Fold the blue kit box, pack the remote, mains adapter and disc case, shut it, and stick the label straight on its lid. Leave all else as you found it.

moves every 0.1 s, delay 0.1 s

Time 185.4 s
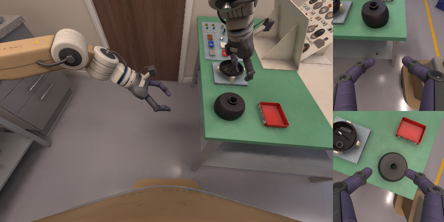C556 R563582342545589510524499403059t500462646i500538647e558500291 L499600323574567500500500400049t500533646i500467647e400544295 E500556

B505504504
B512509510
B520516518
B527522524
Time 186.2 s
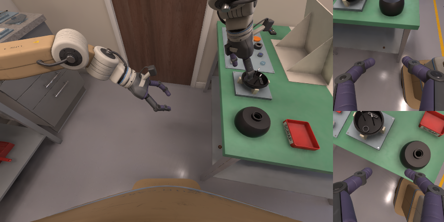C557 R563582342545589510524498403059t500462646i500538647e558500290 L499600323574567500500500400049t500533646i500467647e400544295 E500556

B536529532
B532526529
B526521523
B518515516
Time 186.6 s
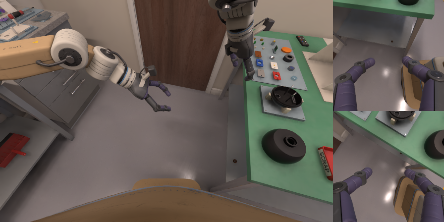C557 R563582342545589510524498403059t500462646i500538647e557499291 L500600323574567500500500400049t500533646i500467647e399544295 E500556

B511508509
hold
B502500500
B504499499
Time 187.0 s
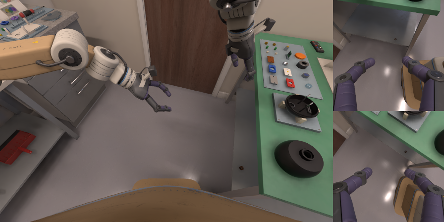C556 R563581342544589510524499403059t500462646i500538647e558499291 L500600323574567500500500400049t500533646i500467647e400544295 E500556

B507499498
B510499497
B513498497
B516497497
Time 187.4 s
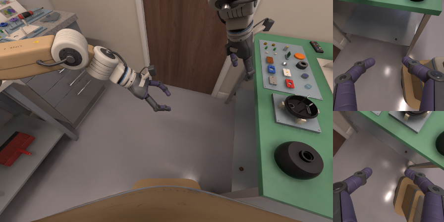C556 R563582342545589510524498403059t500462646i500538647e558500292 L499600324574567500500500400049t500533646i500467647e400544296 E500556

B518497497
B521497496
B523497496
B526496495
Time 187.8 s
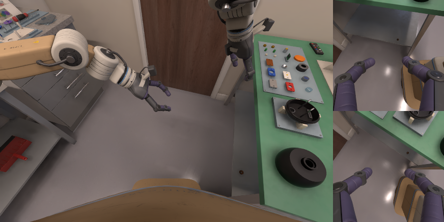C556 R563582342545589510524499403059t500462646i500538647e558500291 L499600323574567500500500400049t500533646i500467647e400544295 E500556

B527496495
B530496495
B533495494
B535495494
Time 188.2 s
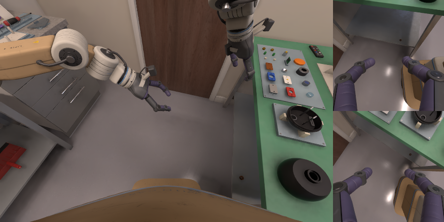C556 R563581342545589510524499403059t500462646i500538647e558500291 L499600324574567500500500400049t500533646i500467647e400544295 E500556

B535495494
B537494493
B540494492
B541494492
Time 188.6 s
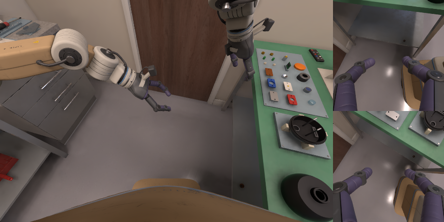C556 R563581342545589510524499403059t500462646i500538647e558500293 L499600323574567500500500400049t500533646i500467647e401544298 E500556

B542494493
B544494493
B544494492
B545493491
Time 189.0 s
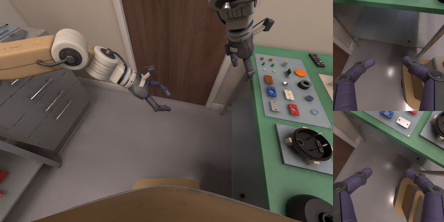C556 R563582342545589510524499403059t500462646i500538647e558500291 L499600323574567500500500400049t500533646i500467647e400544295 E500556

B545493492
B546493492
B548493491
B548493491
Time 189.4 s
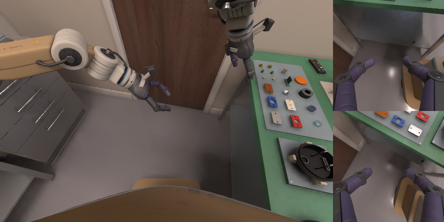C556 R563581342545589510524499403059t500462646i500538647e558500293 L499600323574567500500500400049t500533646i500467647e401544298 E500556

B547493491
B547493492
B547493492
B547493492
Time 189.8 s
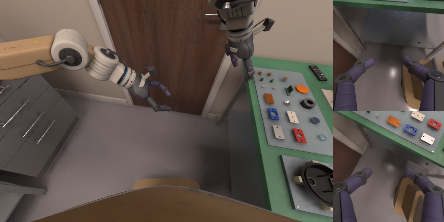C556 R563581342545589510524499403059t500462646i500538647e558500293 L499600323574567500500500400049t500533646i500467647e401544298 E500556

B545493491
B545493491
B544494492
B543494493
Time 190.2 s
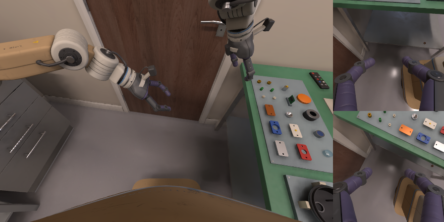C557 R563582342544589510524499403059t500462646i500538647e558500293 L499600323574567500500500400049t500533646i500467647e400544297 E500556

B542494493
B541494492
B540494492
B538494493
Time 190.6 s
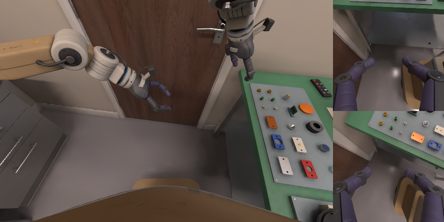C557 R563582342545589510524499403059t500462646i500538647e558500292 L499600323574567500500500400049t500533646i500467647e400544297 E500556

B536495494
B533495494
B532495494
B531496495
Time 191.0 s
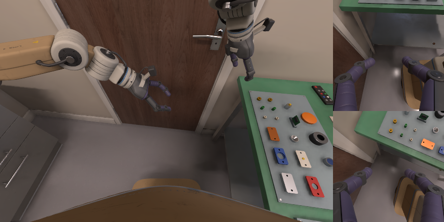C557 R563581342545589510524499403059t500462646i500538647e558500292 L499600323574567500500500400049t500533646i500467647e400544297 E500556

B528496495
B526496495
B523497496
B521497496
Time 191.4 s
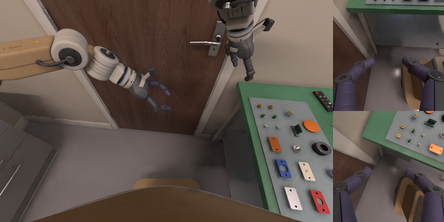C557 R563582342544589510524499403059t500462646i500538647e558500290 L499600323574567500500500400049t500533646i500467647e400544295 E500556

B519497496
B516498497
B514498498
B511498498
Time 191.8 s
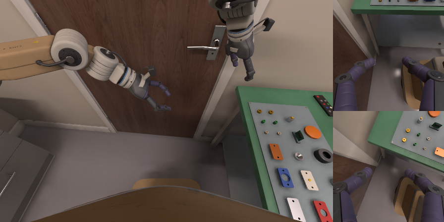C557 R563582342544589510524499403059t500462646i500538647e558500291 L499600323574567500500500400049t500533646i500467647e400544295 E500556

B508499499
B505500499
hold
hold
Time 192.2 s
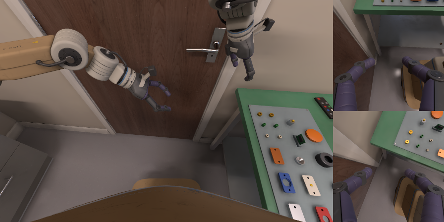C557 R563582342545589510524499403059t500462646i500538647e558500290 L499600323574567500500500400049t500533646i500467647e400544295 E500556

hold
hold
hold
E490497
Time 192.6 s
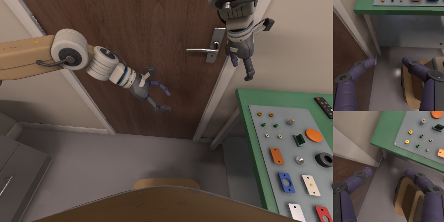C556 R563582342545589510524499403059t500462646i500538647e558500291 L499600323574567500500500400049t500533646i500467647e400544295 E500556

E468490
E436480
E402469
E373460
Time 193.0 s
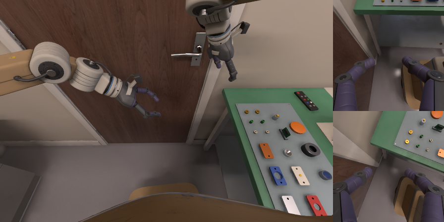C553 R538583352541589519544499410059t500462646i500538647e543501301 L479602320573567515521500402049t500533646i500467647e388546272 E488552

E355455
E348453
E351454
E365458
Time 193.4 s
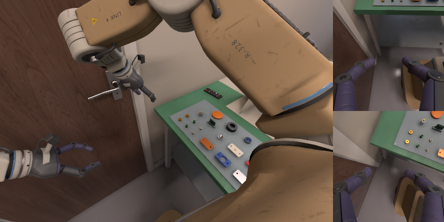C541 R457588350523589540588499453059t500462646i500538647e492506311 L429606290550567555574500432049t500533646i500467647e383550197 E452541

E389465
E424476
hold
hold
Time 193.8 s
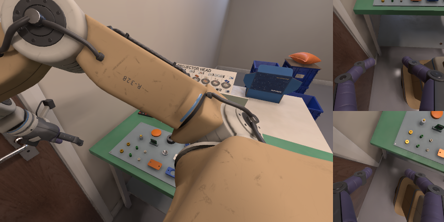C534 R413591323506589545599499490059t500462646i500538647e459509301 L409610257525567570594500466049t500533646i500467647e402553154 E430534

hold
hold
hold
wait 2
R518507491489507497500 L504495488500503500500
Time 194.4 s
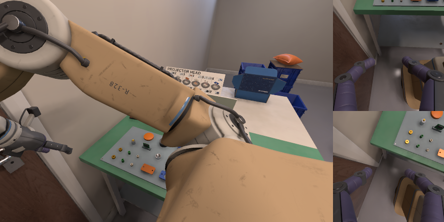C534 R411591322505589545600499492059t500462646i500538647e458509300 L408610255524567570595500468049t500533646i500467647e404554152 E428534

R534515481478514495500 L508492475500505500500
R543517477474518494500 L509490470500506501500
R546515475473520494500 L509490470499507500500
R546512476474522494500e523511557 L508491470499508500500
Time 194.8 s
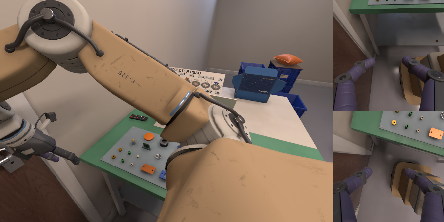C534 R424597313517597517596488475059t500462646i500538647e463510319 L411607245528567569592501462049t500533646i500467647e405551142 E428534

R547510478475525495500e530516560 L508491470500508500500
R547507483477528495500 L509491470500507500500
R549506489478530496500 L509491470499507500500
R550506498481533496500 L509491471499507499500
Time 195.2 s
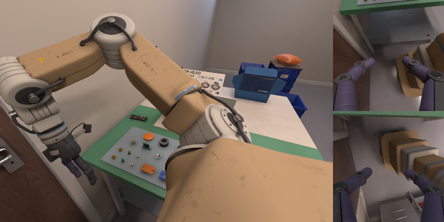C534 R443602304521595477580470449059t500462646i500538647e480519345 L414604232535567565588501452049t500533646i500467647e408548132 E428534

R551506508485535496500 L509491471500507499500
R550507517489535496500 L508491470500508500500
R549507524493534496500 L508491469500508500500
R547507530497531496500 L508491470500507499500e508490484
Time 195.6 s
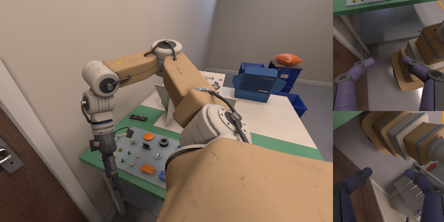C534 R463605308506587452547455424059t500462646i500538647e514534362 L417600220541568561583501444049t500533646i500467647e411546123 E428534

R542507531500526496500 L508492472500507499500
R530505523502517496500 L505495481
R517502513502509497500
R510501509502506498500
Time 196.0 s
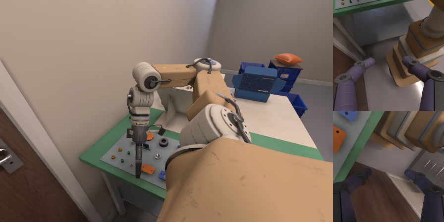C534 R476607319494587451518453414059t500462646i500538647e534544362 L419598210546567558578501438049t500533646i500467647e413544119 E428534

R509501508502505499500
R511501508502504499500 L501498499
R511500507502504498500
R510500507501505499500
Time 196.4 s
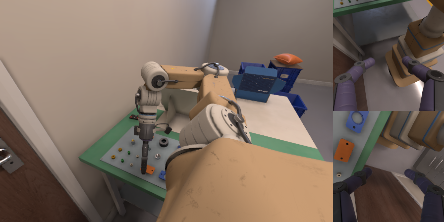C534 R481608323492588454511455411059t500462646i500538647e540547361 L420598210546567558578500438049t500533646i500467647e413543119 E428534

R509500507501505499500e512501497
R518502515503509498500e521493493 Le499500500
R530503526506514496500e534488487
R538503535508517495500e538484482
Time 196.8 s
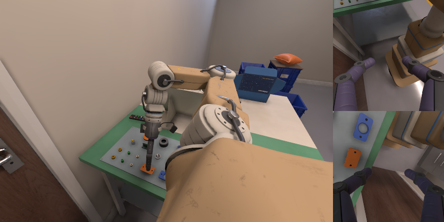C534 R487610328489590457499457410059t500462646i500538647e550546357 L419598210546567558578500438049t500533646i500467647e413544119 E428534

R540503537509517495500e537480480
R538502537511516495500e530475479
R537501536512514494500e525471480
R538499537512514493500e518469481
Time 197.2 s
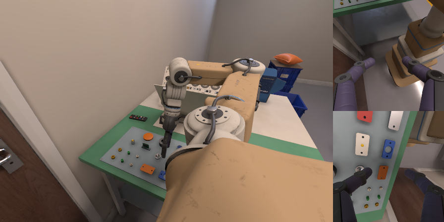C534 R502611345487595473474471408059t500462646i500538647e563535348 L419598210546567558578500438049t500533646i500467647e413544119 E428534

R537498536513513494500e512466481
R538498537514513493500e507463481
R537496537515512492500e502466484
R527496528512508494500e500479490
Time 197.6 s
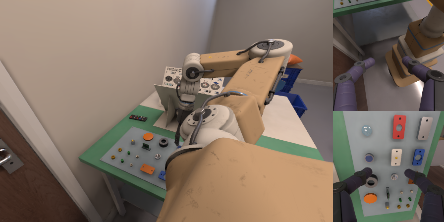C534 R518611361493600493455490411059t500462646i500538647e567521340 L419598211546567558578500438049t500533646i500467647e413544119 E428534

R513497513507504497500
hold
hold
hold
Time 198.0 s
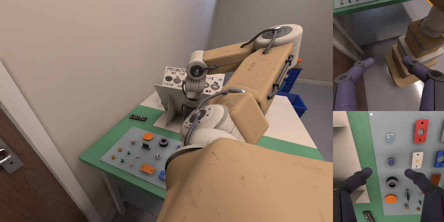C534 R523610367497600502450500413059t500462646i500538647e567519339 L419598211546567558578500438049t500533646i500467647e413544119 E428534

hold
R500499498
R499499498
R499499498 L500500500
hold
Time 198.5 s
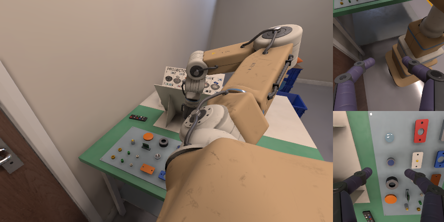C534 R523611367497600502450500413059t500462646i500538647e567519339 L419598211546567558578500438049t500533646i500467647e413544119 E428534

L501499499
hold
B501500500
B506499503
